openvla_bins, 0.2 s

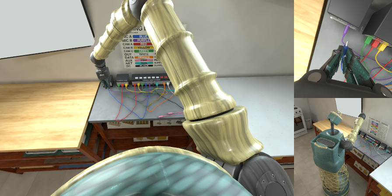R -308 -100 888, 0 66 75, 98 -13 11, 11. Base. Head -24 49. Camera 702, 0 -66 -75

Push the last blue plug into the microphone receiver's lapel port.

100 123 139 128 140 141 0 128 128 128 128 128
